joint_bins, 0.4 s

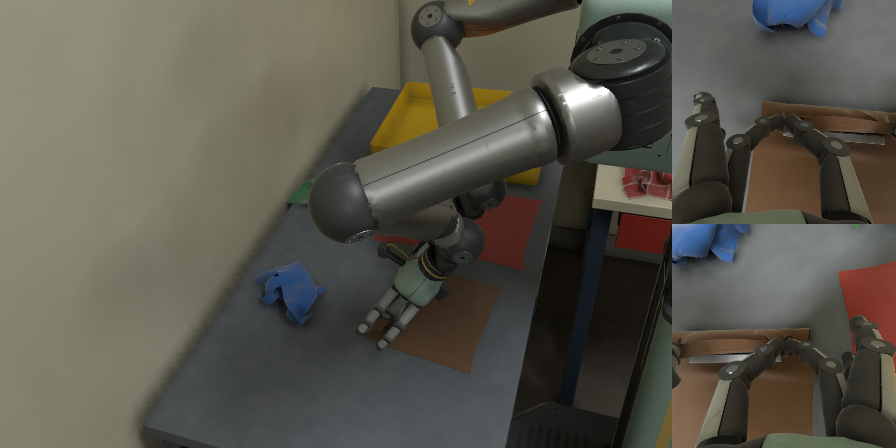R joints 74 -5 -130 106 -76 -57 -56, 397 -2 60, 57 1 -82, -2 -100 -2, 0, tips 0 -10 146, 23 79 145, 0 7 147, -23 78 145. L joints 75 31 -134 121 -33 -70 -114, 405 151 60, 57 0 -82, -5 -100 -3, 0, tips 0 10 145, 23 -84 143, 0 -6 147, -23 -80 144. Torso joints 871. Base. Camera 96 1051 998, 32 -72 -61, -93 -35 -7

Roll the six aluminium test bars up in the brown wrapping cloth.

126 74 78 118 108 134 209 0 128 128 128 128 126 128 128 128 128 128 128 128 125 82 95 120 90 94 216 0 128 128 128 128 128 128 128 128 128 128 129 128 128 128 128 128
